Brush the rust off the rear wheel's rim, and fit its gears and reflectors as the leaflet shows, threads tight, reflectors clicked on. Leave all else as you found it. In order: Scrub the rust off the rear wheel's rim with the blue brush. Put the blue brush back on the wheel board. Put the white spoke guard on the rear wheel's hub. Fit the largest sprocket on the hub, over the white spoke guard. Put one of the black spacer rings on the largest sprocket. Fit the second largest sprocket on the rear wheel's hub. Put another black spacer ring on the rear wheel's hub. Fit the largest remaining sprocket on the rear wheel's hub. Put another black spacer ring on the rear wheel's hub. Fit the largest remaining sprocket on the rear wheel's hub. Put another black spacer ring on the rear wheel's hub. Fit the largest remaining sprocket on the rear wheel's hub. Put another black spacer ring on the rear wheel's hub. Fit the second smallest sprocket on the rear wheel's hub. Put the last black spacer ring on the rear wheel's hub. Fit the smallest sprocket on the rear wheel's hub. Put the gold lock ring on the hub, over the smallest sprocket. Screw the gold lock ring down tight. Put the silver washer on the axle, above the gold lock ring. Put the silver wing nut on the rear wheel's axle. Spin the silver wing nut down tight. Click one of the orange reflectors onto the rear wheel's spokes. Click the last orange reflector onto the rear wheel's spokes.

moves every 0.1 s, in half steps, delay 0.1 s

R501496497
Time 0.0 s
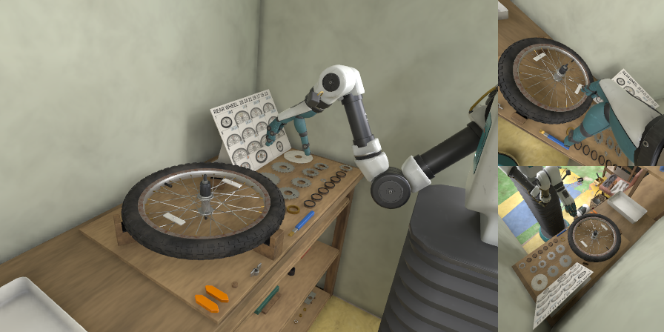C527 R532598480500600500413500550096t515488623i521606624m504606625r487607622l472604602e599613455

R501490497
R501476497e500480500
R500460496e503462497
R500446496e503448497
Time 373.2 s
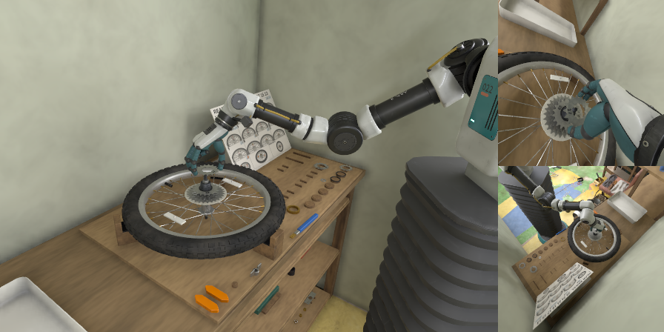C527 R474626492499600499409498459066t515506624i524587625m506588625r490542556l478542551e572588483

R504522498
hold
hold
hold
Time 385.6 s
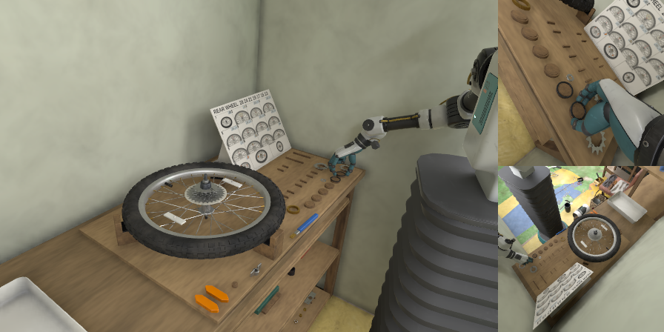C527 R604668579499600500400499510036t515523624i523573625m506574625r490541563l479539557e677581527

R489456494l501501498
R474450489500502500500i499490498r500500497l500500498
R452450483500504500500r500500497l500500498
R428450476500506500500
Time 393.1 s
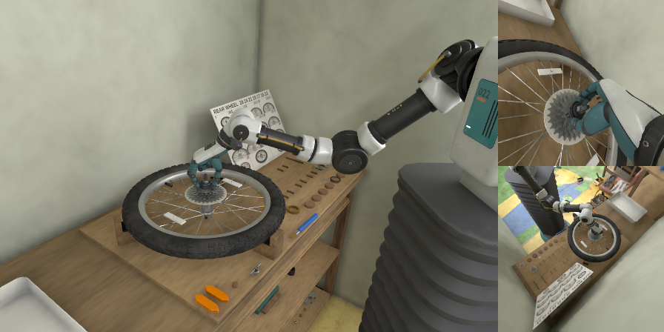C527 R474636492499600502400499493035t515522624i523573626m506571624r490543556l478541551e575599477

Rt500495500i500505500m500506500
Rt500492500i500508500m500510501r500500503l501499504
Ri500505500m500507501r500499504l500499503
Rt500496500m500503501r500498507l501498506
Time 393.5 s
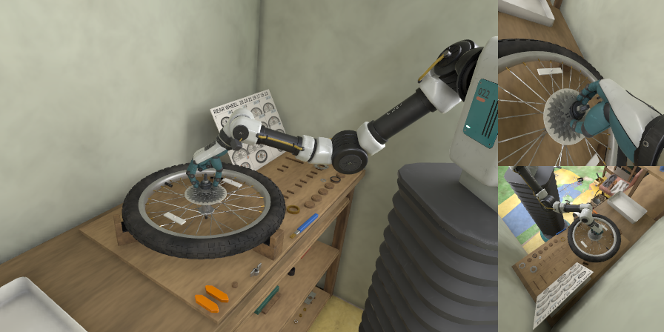C527 R473637492499600502400499493049t515516624i523580626m506579625r490542557l478541553e575599477

R503492497t500499500r500499504l500499503
R503480497i500499500r500501504l500500503
R501466497r500500502l500500502
R502448499r500500502
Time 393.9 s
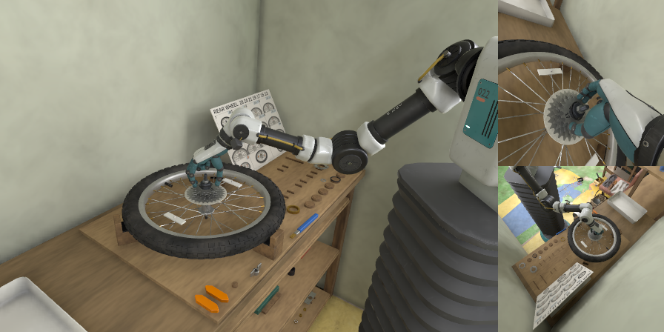C527 R474634492499600502400499493052t515513624i523580626m506580626r490542563l478540557e575599477

R502440499
R502446499r500499501l501500501
R501460497r500499501l501500501
R501478497
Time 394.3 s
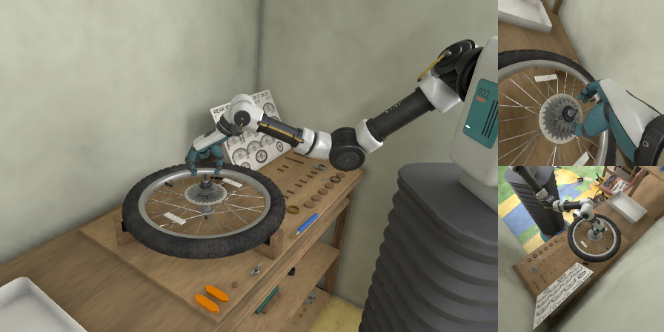C527 R473624492499600502400499493052t515513624i523580626m506580626r490541565l478539559e573597479

Rr500500501
R504496499
hold
hold
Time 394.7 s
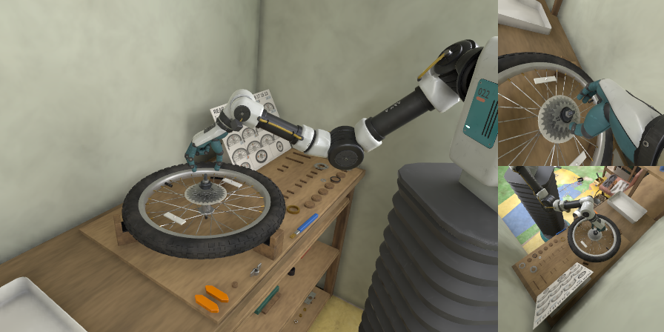C527 R474623492499600502400499493052t515513624i523580626m506580626r490540566l479539559e573597479

hold
hold
R500508500489500494500t500499501i500501500m500501500
R500520500478500489500t500499501
R499526503473500485500t500499500
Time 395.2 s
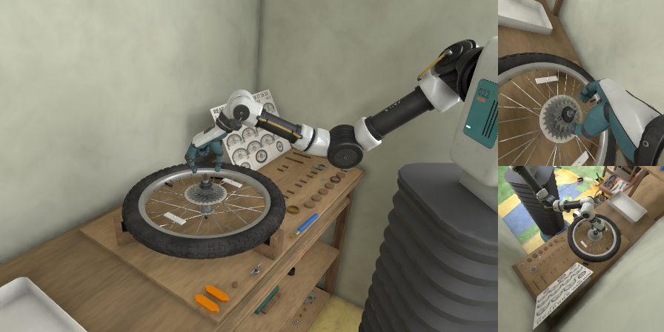C527 R473625492503600494400503493053t515512625i523580626m506580626r490540566l479539559e571595480

R501528502471500486500
R500526500476500488500
R502526499482500492500
R502522499
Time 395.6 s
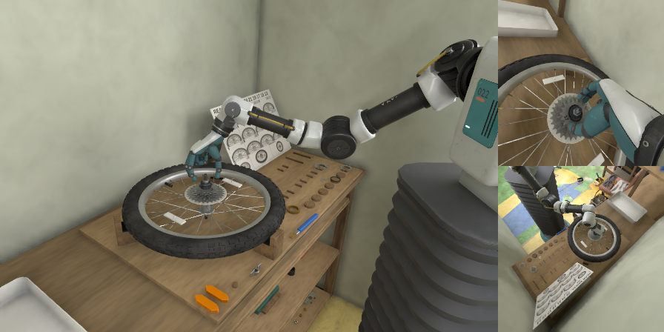C527 R473632492513596477401511491054t515512624i523581626m506581626r490540566l479539559e567590483

R502520499497500499500
R502520499
R502518499
R502510499
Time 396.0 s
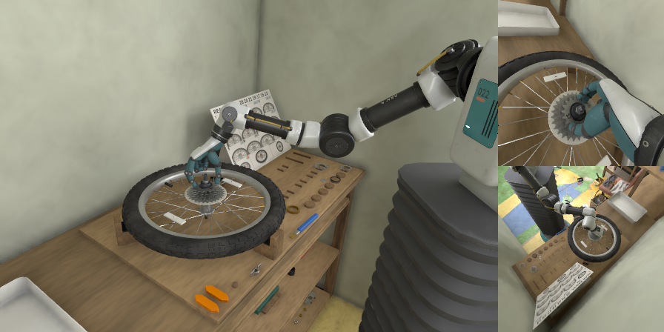C527 R473636492513596475401511491054t515512624i523581626m507579625r490540566l479539559e567589483

Rt500501500
Rm499503501
Rt499502500
Rt499507500i500494500m500496501
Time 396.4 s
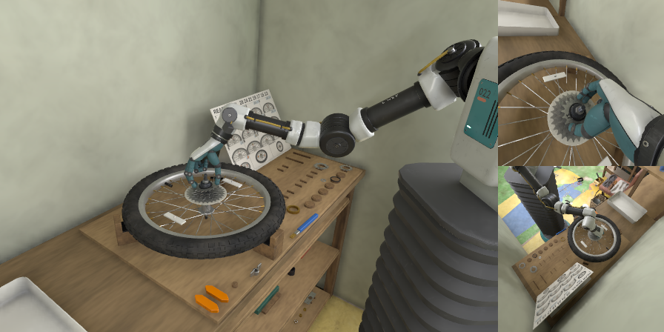C527 R473636492512596475401510491054t515511624i523581626m506579625r490540566l479539559e566589483

Rt499513500i500489500m500490501
Rt500502500i500499500m500499501
Rt500507499i500500499m499498499r500500499l500500499
Rt501512498i500500499m499497499r500500497l500500497
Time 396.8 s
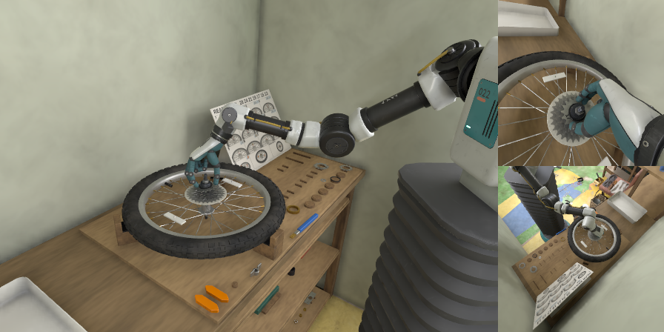C527 R473636492512596475401510491047t515514625i523576626m507576625r490540566l479539559e567589483

Rt501514498i500496499l501500497
R506504498502500499500m500496500r500500497
R505504496510500503500r500500497l501501498
R503502492518500508500l501500498
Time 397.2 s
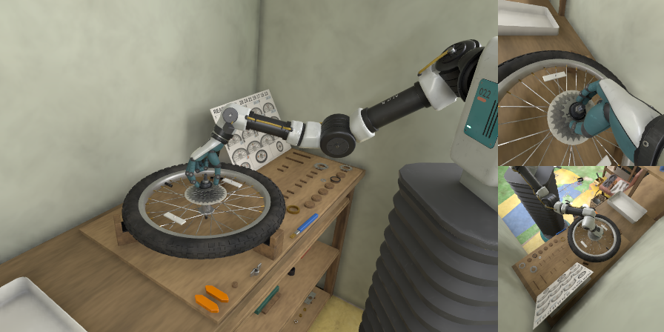C527 R473636492511597478401509491042t516517624i523572625m507574624r490540562l479540556e568591482

R503500490524500512500r500500497l500500498
R503500490525500514500l500500498
R503500490522500513500r500501497l500500498
R502498493519500510500r500500498
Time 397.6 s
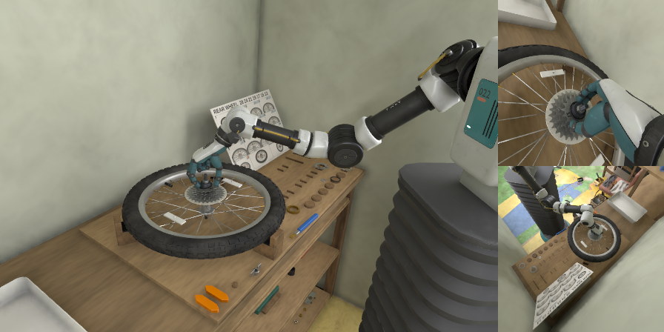C527 R474636492503600495400502492040t516517624i523572625m506573624r490540559l479540553e573597479

R500498494511500506500t500507499i500502500m500501500r500500501l500500501
Rt499500500i500506501m500505501r500499504l501499502
Rt500495500i500508501m500508501l500499505
Rt500495500m500507501r500500506
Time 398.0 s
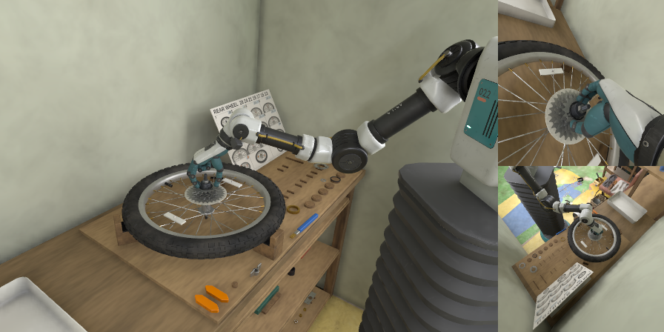C527 R474637492500600500400500492046t515516624i524577626m506577625r490540561l479539555e574599477

Rt500495500i500504500r500501504l500500503
Rt500498500
Rr500500501l501500502
R504494499m500501500
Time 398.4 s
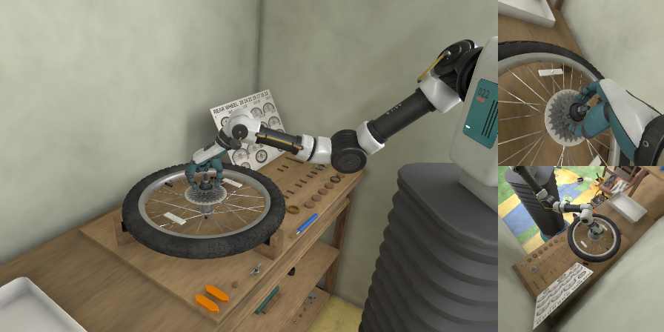C527 R473637492500600500400500492054t515512624i524581626m506581625r490540565l479539559e574599477

R504482499m500501500l500500501
R502466499
R501448497
R501440497
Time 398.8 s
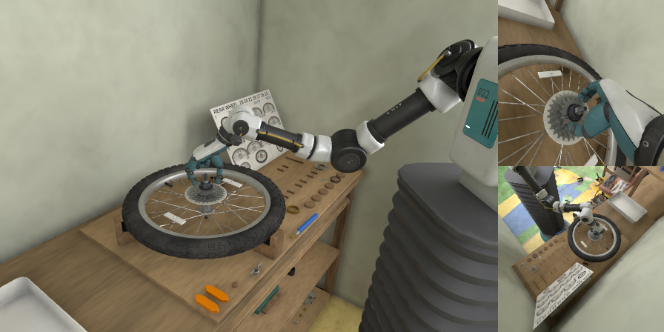C527 R473631492500600499400500492054t515512624i524581626m506582625r490540566l479539559e574598478

R502450499502500499500m500499500
R504464499
R504478499
hold
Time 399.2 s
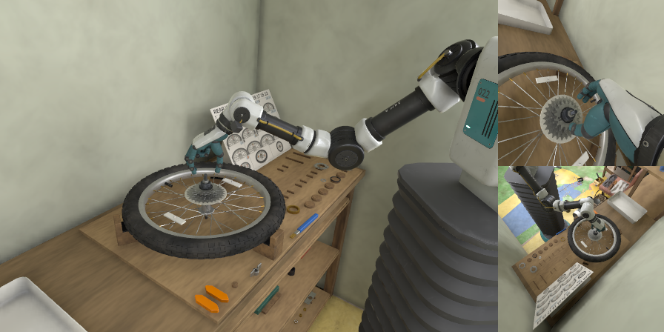C527 R474623492500600500400500492054t515512624i524581626m506581625r490540566l479539559e572597479

R501496497
hold
hold
hold
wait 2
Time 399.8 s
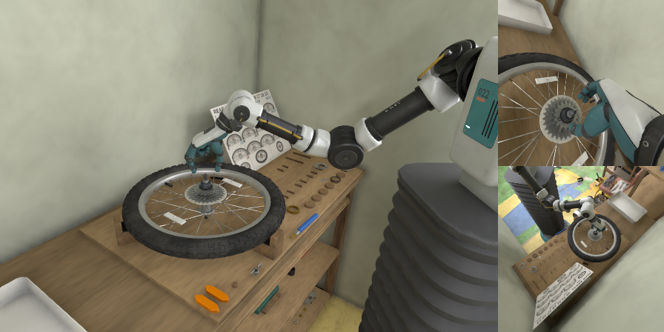C527 R473623492500600500400500492054t515512624i524581626m506581625r490540566l479539559e572597479

R510496520500506500500t500494500i500506500m500506500
R520494544500514500500t500489500i500511500m500511500
R532494569500524500500
R541496587500530500500m500506500
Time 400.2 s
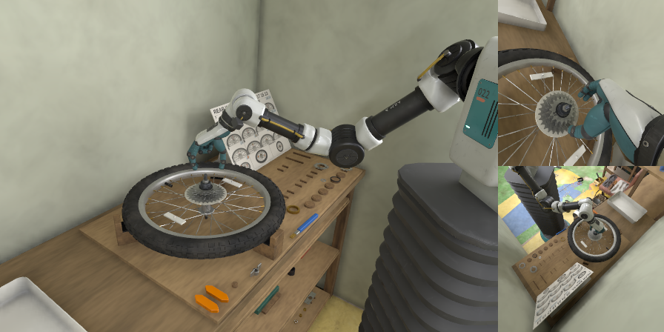C527 R477623500500600500400500502072t515503624i524591626m506590625r490540566l479539559e576597484

R549504597499534498500
R555508596497536499500
R560514592497538499500
R561518590499538498500
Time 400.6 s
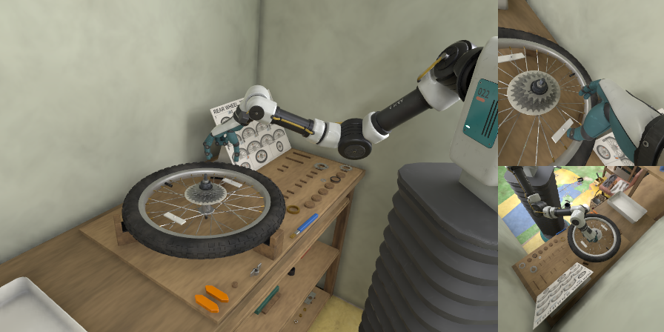C527 R488625521501600498404501528076t515501624i524592626m506592625r490540566l479539559e587596499

R564522586501538497500
R565524582501538497500
R570526580500538500500
R575528580500538500500
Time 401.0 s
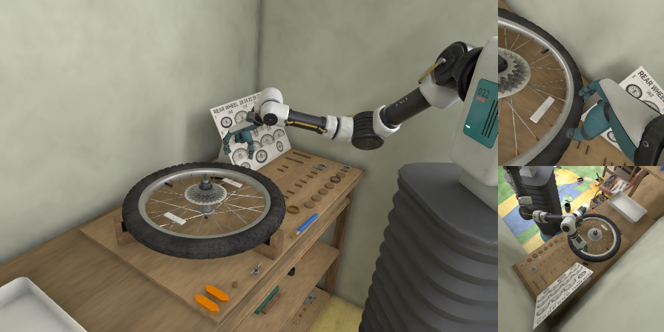C527 R502631539502600498416503554076t515501624i524592626m506592625r490540566l479539559e601593511

R575530576500538500500
R577530575500538500500
R577530570500538500500
R580532567502538499500
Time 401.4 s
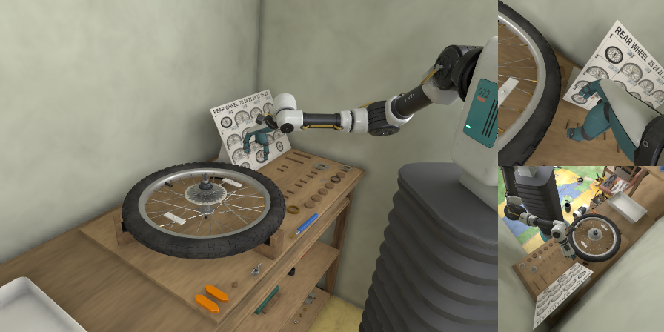C527 R518638555501600497434503575076t515501624i524592626m506592625r490540566l479539559e614585521

R583534564503536501500
R585534563501536502500
R586532560500536500500
R587532558500536500500
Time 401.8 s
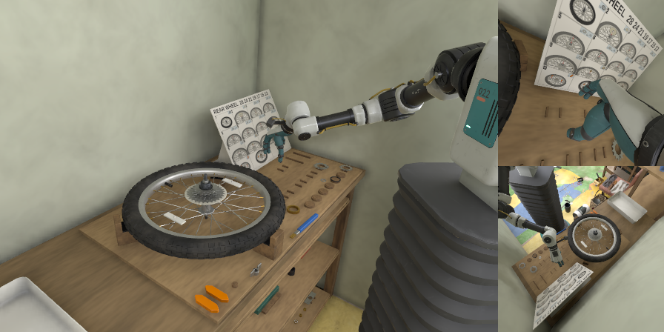C527 R535646569499600498456502590076t515501624i524592626m506592625r490540566l479539559e624576528

R590530554500536500500
R592530554500536500500
R594526553502536499500
R595524550502536499500
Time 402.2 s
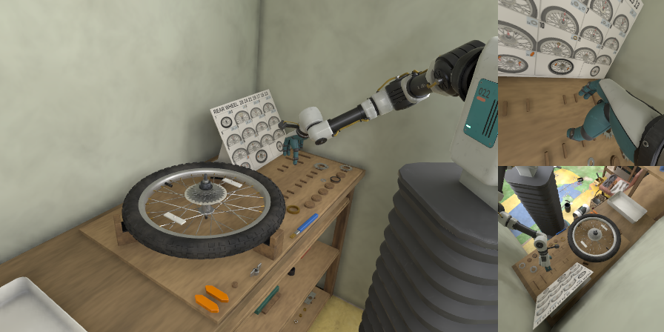C527 R555654581498600498480501598076t515501624i524592626m506592625r490540566l479539559e629567532

R596522548502536499500
R598518547503536497500
R597514543503536497500
R590512537503532497500
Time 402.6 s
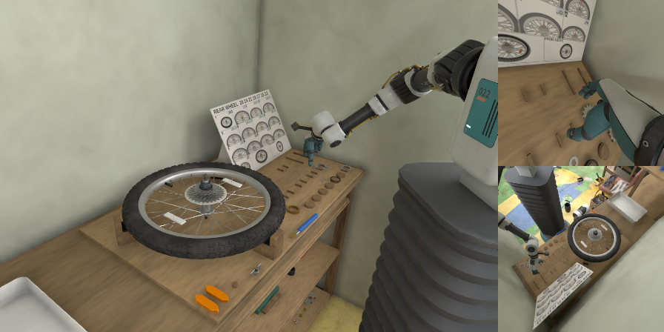C527 R575659592499600500507500600076t515501624i524592626m506592625r490540566l479539559e632562533

R571508528503526497500
R548502518503518497500
R524498507
R508496499500502500500
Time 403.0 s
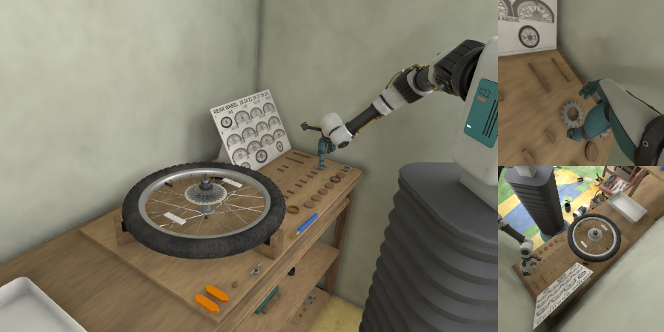C527 R586661597501600502520498598076t515501624i524592626m506592625r490540566l479539559e634563533

hold
hold
hold
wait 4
R498492494
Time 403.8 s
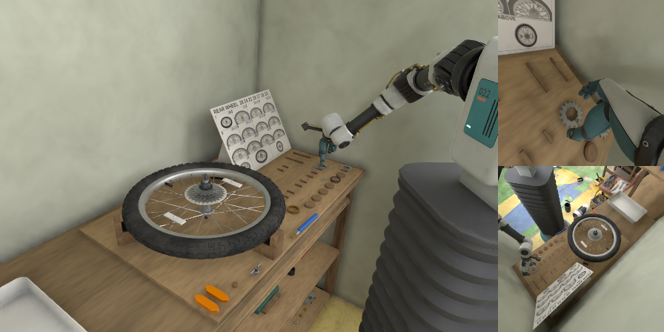C527 R586661597500600501520499598076t515501624i524592626m506592625r490540566l479539559e634562533

hold
hold
hold
R499506496
